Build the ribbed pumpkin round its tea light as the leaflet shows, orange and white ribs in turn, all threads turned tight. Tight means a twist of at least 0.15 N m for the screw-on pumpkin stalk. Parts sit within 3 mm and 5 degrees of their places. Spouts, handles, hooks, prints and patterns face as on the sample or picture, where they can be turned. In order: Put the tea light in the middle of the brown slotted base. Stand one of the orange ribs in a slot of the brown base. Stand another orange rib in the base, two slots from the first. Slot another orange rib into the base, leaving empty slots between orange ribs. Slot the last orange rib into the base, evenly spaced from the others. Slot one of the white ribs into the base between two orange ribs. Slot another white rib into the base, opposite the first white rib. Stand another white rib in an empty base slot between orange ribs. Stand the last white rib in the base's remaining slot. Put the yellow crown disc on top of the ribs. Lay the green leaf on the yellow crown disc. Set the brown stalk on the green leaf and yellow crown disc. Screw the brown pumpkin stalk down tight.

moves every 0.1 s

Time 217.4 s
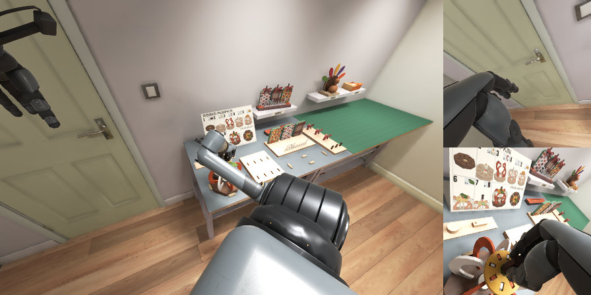C540 R503636385500600501561500579014t517531623i525562625m506562625r486543556e553620311 L402542327500600501582501442096t517513622i529394623m506393625r482393621e406518227

R500502500499514500500t502511497i500494498m500494498e458519488
R500503499499503500500t501503499i500499499m500498499e468517483
R499503498499490499500t500499500i500501500m500501500
R500502499500476499500t500499500i500501500m500502500
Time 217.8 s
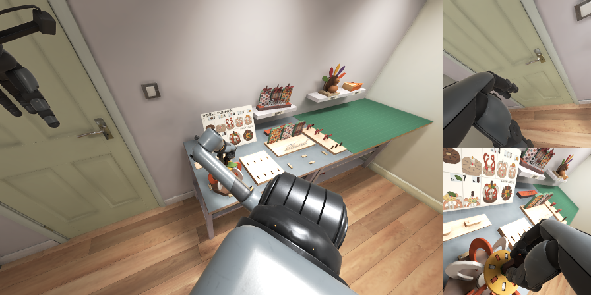C540 R503636385500600500565500576016t517530623i525563625m506563625r486543556e544625307 L402541327500600501582500442096t517513622i529394623m506393625r482393621e406518228

R501502499500465500500t500498500i500502500m500502500
R501502499500456500500t500498500i500502500m500503500
R501501499500449500500t500494500i501507500m500506500r500499502e549483485
R500499499500446500500t500496500r500498506
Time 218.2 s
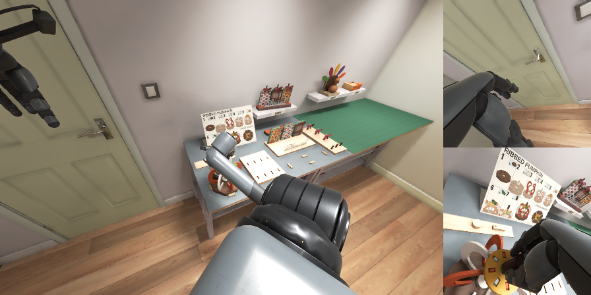C540 R503637385500600500510500599023t517527623i525566625m506567625r486543557e561621301 L402541327500600501582500442096t517513622i529394623m506393625r482393621e406518227

R500498499500446501500i500504500m500503500r500497507
R501499499500446501500r500498506
R501499500500447501500i500499500r500500504
R501498500500447501500r500500503
